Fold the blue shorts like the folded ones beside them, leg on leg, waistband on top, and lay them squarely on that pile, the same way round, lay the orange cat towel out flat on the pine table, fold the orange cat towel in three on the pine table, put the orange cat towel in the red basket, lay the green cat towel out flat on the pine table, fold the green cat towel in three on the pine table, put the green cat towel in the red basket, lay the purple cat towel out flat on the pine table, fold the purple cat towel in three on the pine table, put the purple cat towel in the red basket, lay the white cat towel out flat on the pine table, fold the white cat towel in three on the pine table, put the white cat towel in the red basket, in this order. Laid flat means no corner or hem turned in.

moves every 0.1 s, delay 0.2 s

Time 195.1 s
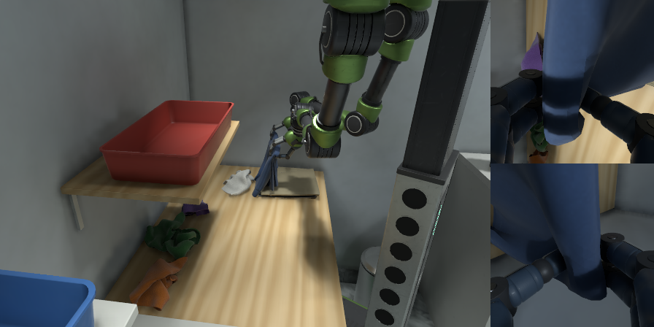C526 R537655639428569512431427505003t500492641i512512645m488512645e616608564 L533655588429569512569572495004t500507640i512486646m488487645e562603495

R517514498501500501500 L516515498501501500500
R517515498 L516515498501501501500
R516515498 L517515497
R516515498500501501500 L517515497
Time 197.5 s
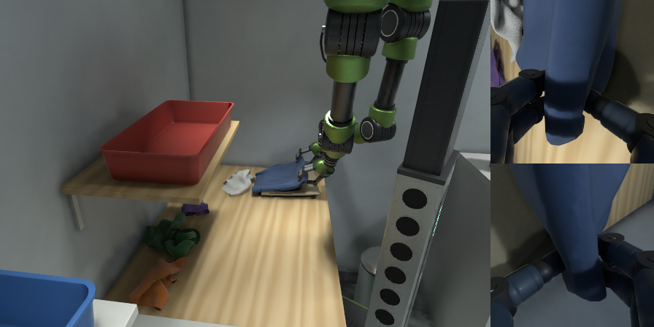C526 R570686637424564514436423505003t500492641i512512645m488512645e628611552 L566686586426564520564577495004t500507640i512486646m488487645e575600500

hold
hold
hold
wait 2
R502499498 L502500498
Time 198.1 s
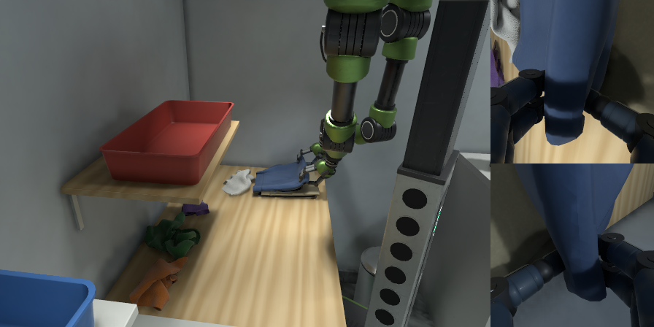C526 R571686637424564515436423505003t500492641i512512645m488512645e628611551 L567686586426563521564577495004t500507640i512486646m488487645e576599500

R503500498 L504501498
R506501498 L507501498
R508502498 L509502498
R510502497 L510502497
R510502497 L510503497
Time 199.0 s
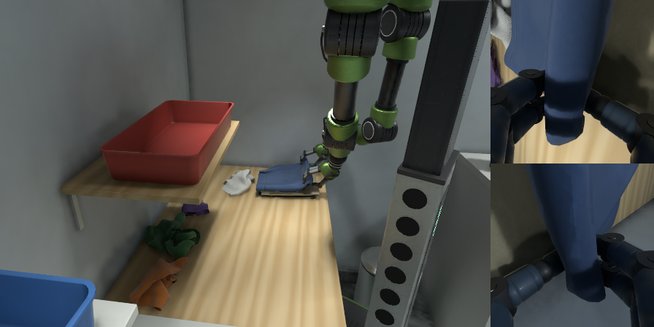C526 R576688636424564514436423504003t500492641i512512645m488512645e629611550 L572688585425563521564577495004t500507640i512486646m488487645e579598502

R506501498 L507502498
R505500498 L505501498
L503500498
hold
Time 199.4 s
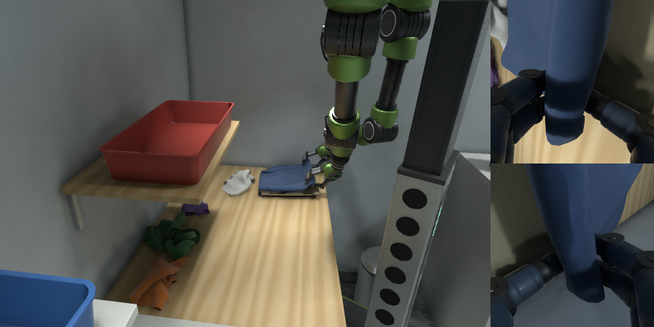C526 R578689636424564514436423505003t500492641i512512645m488512645e629611549 L575689585425563521564577495004t500507640i512486646m488487645e580597503

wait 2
R500498499t500521488i500480490m500480490 L501498499t500480489i500522489m500521490
R500497499t500509495i500491495m500491495 L501497499t500492496i500511494m500510495
Rt500487503i500510501m500510501 Lt500514503i500492499m500491500
Rt500473505i500522502m500522502 Lt500528505i500480501m500479501
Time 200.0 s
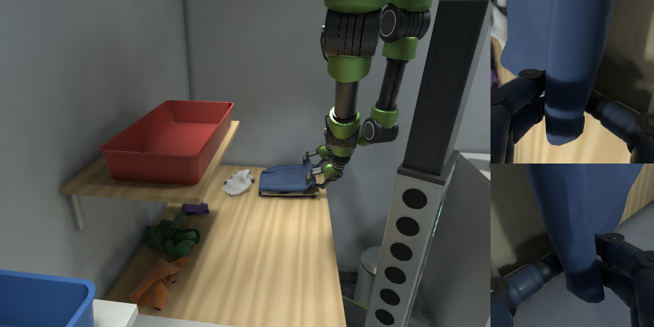C526 R578689636424564514436423505004t500492641i512512645m488513645e629611549 L575689585426563521564577495004t500508641i512486646m488487645e580597503

Rt500471504i500525502m500524502 L500499498t500530504i500477501m500476501
Rt500479502i500518501m500517501 Lt500522502i500483501m500482501
Rt500492500i500507500m500507500 Lt500508500i500493500m500492500
Lm500498500
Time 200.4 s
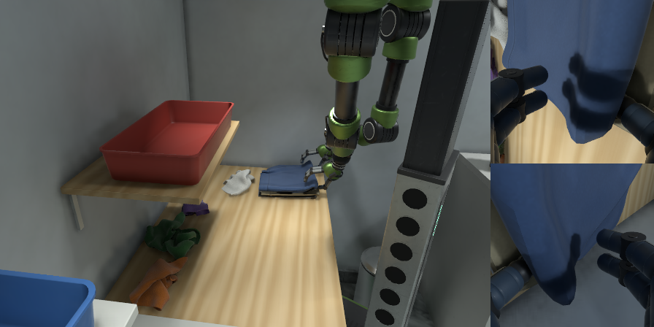C526 R579688636424564515436423505048t500467645i512532647m488532647e629611549 L575688585426563521564577495048t500534645i512468647m488468646e580597503

hold
Lt500501501
R501500499 L500500498501502500500
Rt500497501 L500500497503504500500
R502499499 L501500496505506499500
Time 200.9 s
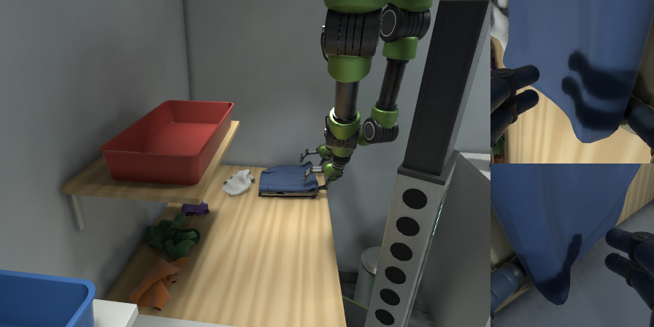C526 R579688636424564514436423505054t500464645i512536647m488536647e629611549 L575688585426563521564577495055t500536645i512465647m488464646e580597503

R504498498 L503498495506507499500t500502500
R508496498 L507497494507508498500
R512496497t500497500 L512496493507508498500t500503500
R514495497 L515495493506507498500t500501500
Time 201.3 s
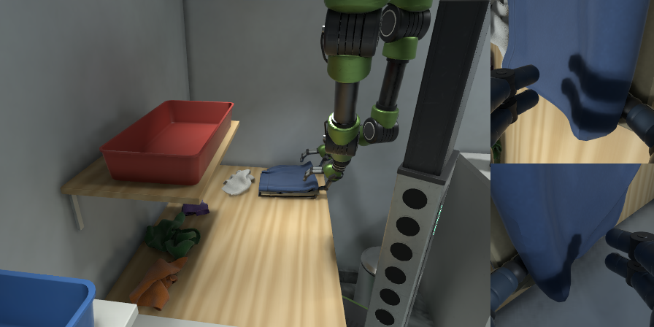C526 R579688636424564514436423505055t500463646i512536647m488536647e629611549 L576688584428563529565576495055t500536646i512465647m488464646e578601497

R516495496t500501500 L516495493505506498500
R516494496 L516494493505505498500t500499500
R516494496 L515495492505505497500
R516493497 L514494492505505497500
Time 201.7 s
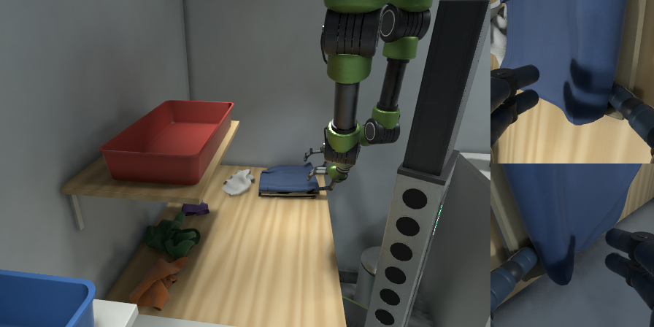C526 R584687635424564514436423505057t500462646i512536647m488536647e630611547 L581687582432562539566575495057t500538646i512465647m488464646e576604489

R515493496 L512493490504505496500
R514491496 L511491489504505495500
R513490496 L509490488504505495500
R512489497 L507489487503504495500
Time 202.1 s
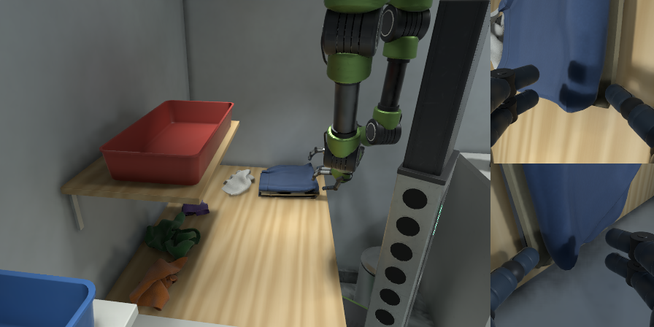C526 R590685634424564514436423505056t500463646i512536647m488536647e630611545 L586685580438563546569572495056t500537646i512465647m488464646e575607482

R510488497 L506488487503503495500
R509488497 L504488487502503495500
R507487497 L503488487502503495500
R505487497500500499500 L500488486502502495500
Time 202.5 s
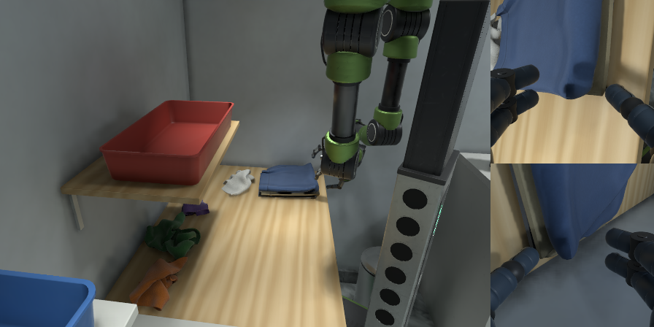C526 R594681634424564515436423504056t500463646i512536647m488536647e630611543 L588681576444565551573568494056t500537646i512465647m488464646e572609474

R503486497499500498500 L499487487501501494500
R502486497499500497500 L497487487501501495500
R501485497499500497500 L497487487500501495500
R501485497500500497500 L496487487500500495500
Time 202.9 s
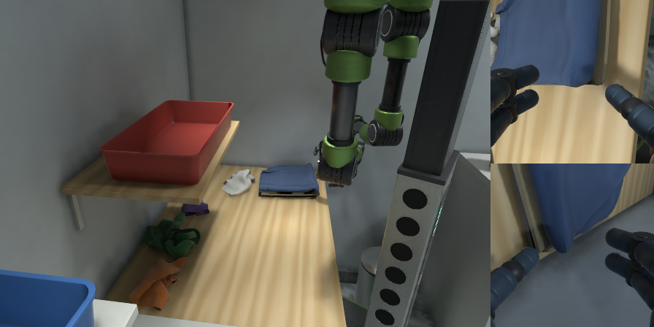C526 R595676633426565514435424505056t500463646i512536647m488536647e630611541 L589677571450568554578563493056t500537646i512465647m488464646e567610466

R500485496499500497500 L495487487500500495500
R500486496 L495488488500500496500
R500487496499500498500 L495490490500500497500
R500490497500500498500 L496492492499500498500
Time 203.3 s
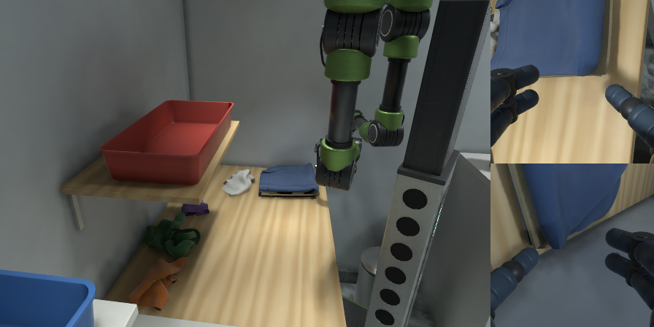C526 R596672632428568514432427506056t500463646i512536647m488536647e630611540 L587673568454570554581558493056t500537646i512465647m488464646e565611461

R500492498 L497494494500500498500
L498496496500500499500
hold
hold
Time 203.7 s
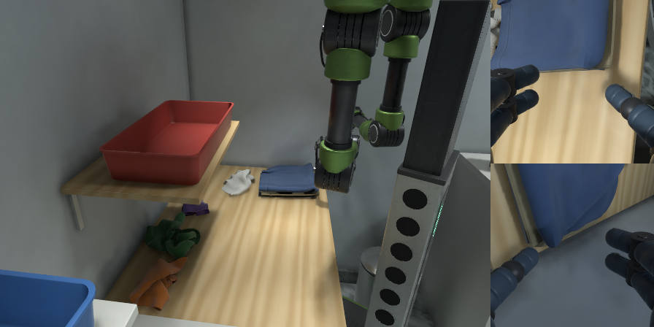C526 R596669632429569514431428506056t500463646i512536647m488536647e631611539 L586670565456572554583556493056t500537646i512465647m488464646e564611458

hold
R493496500499503502500 L495498500500500501500
R486493500499506503500 L488496501499501502500
R477488501499511506500 L478492503499501504500
R471485501499514508500 L470490504499501505500
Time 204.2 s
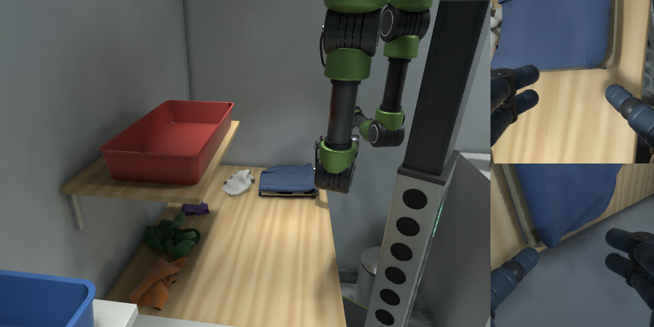C526 R595668632429569514432427508056t500463646i512536647m488536647e631611539 L585670565456572554582556492056t500537646i512465647m488464646e563611457

R468483501498517510500 L466489504499501506500
R467482500497517511500 L464488504498502506500
R468482498496517511500 L464488502498502506500
R470483496495517511500 L464488501497502506500
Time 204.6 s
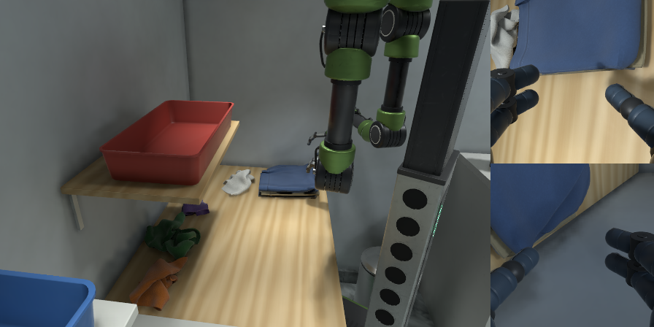C526 R585664633426563525441422520056t500463646i512536647m488536647e631611537 L575667567453570553579561490056t500537646i512465647m488464646e563611456

R471483494494517510500 L464488499497502506500
R473484493493516510500 L464488499497502506500
R474483492492516510500 L464488497497501506500
R475484490491515510500 L464488496497501505500
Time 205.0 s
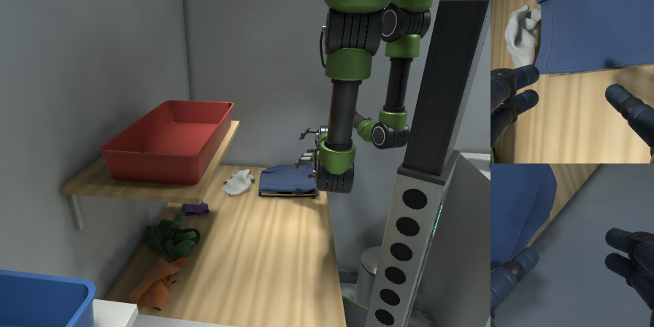C526 R574658632426556537456418536056t500463646i512536647m488536647e633611535 L563663567450569553574565486056t500537646i512465647m488464646e563611456

R476485488491515510500 L464489494497502505500
R477486486490515510500 L464489493497502505500
R479487484489515509500 L464489491496502505500
R480487483488514509500 L465488490496502505500
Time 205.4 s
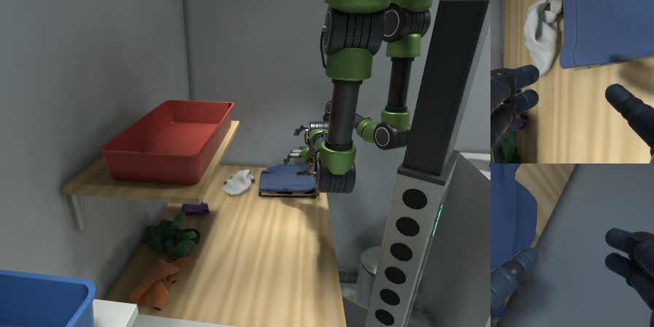C526 R564652628428551546476419553056t500463646i512536647m488536647e635610533 L548659566447567551570569481056t500537646i512465647m488464646e563611455

R482488481488514508500 L465489488496502504500
R482489480487513508500 L466489487496502504500
R483491478486513507500 L466489486495502503500
R484491478486512507500 L466489485495502503500
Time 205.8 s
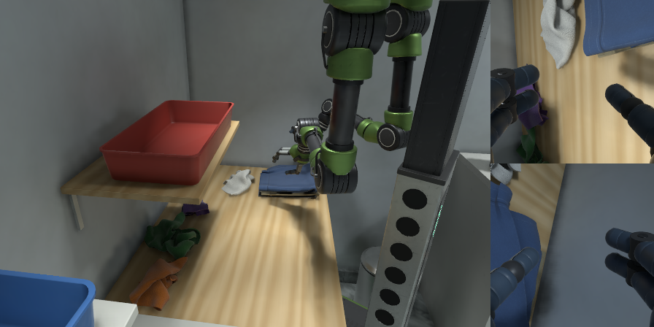C526 R558648623431552551494426567056t500463646i512536647m488536647e638610531 L536655562445567550566571476056t500537646i512465647m488464646e563611453

R486492476485512506500 L467489483495502503500
R487492474485511506500 L468489482495502503500
R488493472484511505500 L469489480495502503500
R488493471483511505500 L470489479495502502500
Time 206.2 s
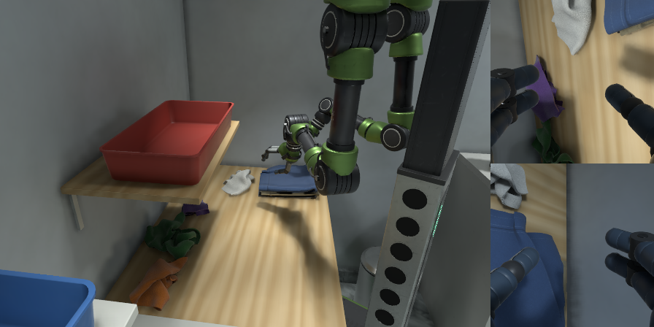C526 R553646616435555552508437577056t500463646i512536647m488536647e640609530 L526652558445568548563572470056t500537646i512465647m488464646e564611453

R489493470483510504500 L471489477494502501500
R490494469483510503500 L472489476494502501500
R492494468482509502500 L473489475494502501500
R494495467482509502500 L474490474495502500500
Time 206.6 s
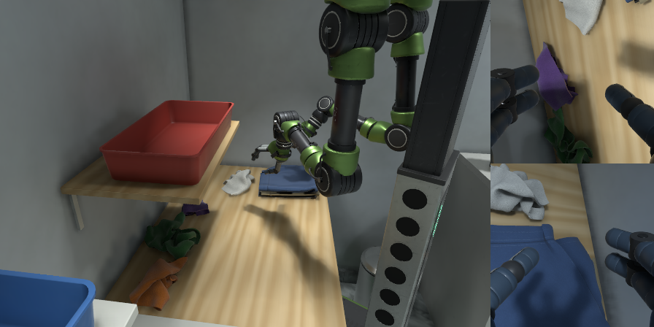C526 R549644606438562548521454586056t500463646i512536647m488536647e643609529 L515648551445570545561571464056t500537646i512465647m488464646e565611452

R495495469483508502500 L477490474495502500500
R496496471485507501500 L481492476495502500500
R497496477488505501500 L486493480
R498497482491503501500 L490495485497501500500
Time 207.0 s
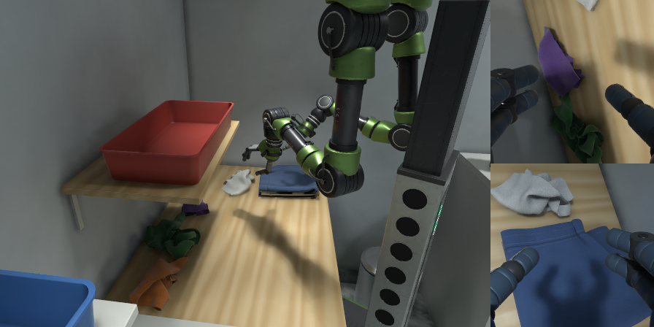C526 R547643595442571541532473591056t500463646i512536647m488536647e646608529 L507645542446573542560568458056t500537646i512465647m488464646e566611452

R499499489
L498498496
R500499498499500500500
hold
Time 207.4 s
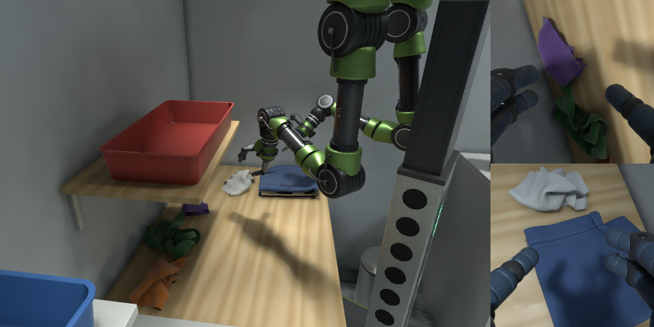C526 R546642590443574536535482592056t500463646i512536647m488536647e648608528 L503643537447574541559567455056t500537646i512465647m488464646e566611451

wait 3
R501500500
R502500500 L501500500
hold
hold
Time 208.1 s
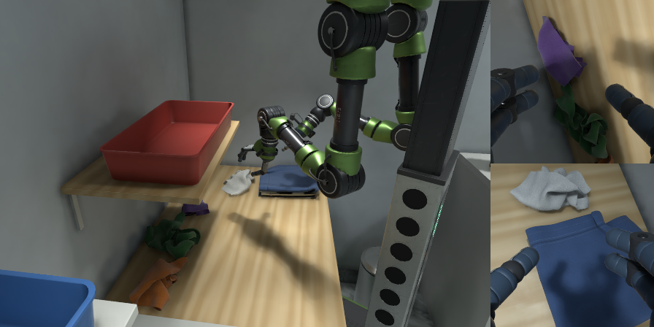C526 R546642590443574535535483592056t500463646i512536647m488536647e647608529 L503643537447574540559567455056t500537646i512465647m488464646e566611451

hold
B500500501
B498501508
B493503520
B488505535
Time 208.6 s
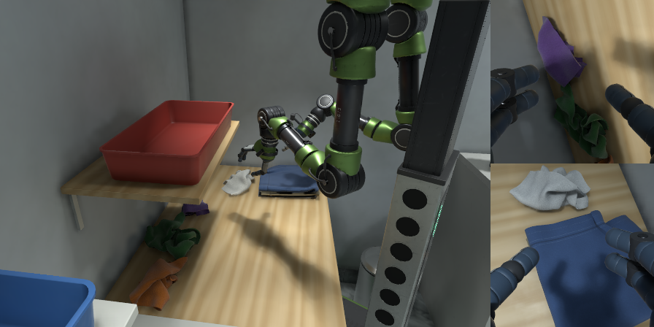C526 R546642589443574535535483592056t500463646i512536647m488536647e647608528 L503644537447574540559567455056t500537646i512465647m488464646e567611451

B484507549
B481509559
B478510567
B476510572
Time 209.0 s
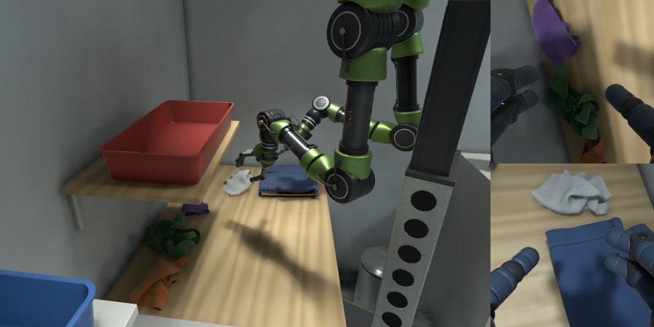C526 R538642576439574528524483596056t500463646i512536647m488536647e645608527 L501644519442574534564567462056t500537646i512465647m488464646e576611439

B476510573
B477509571
R501500501 L501499501 B479508566
B481508558
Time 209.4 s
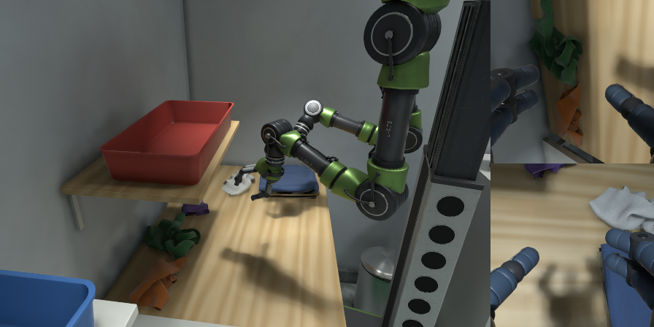C526 R526642548435574515503483598056t500463646i512536647m488536647e642608523 L503644485436574521571567477056t500537646i512465647m488464646e593611423

B485507547
B489505533
B494503519
hold
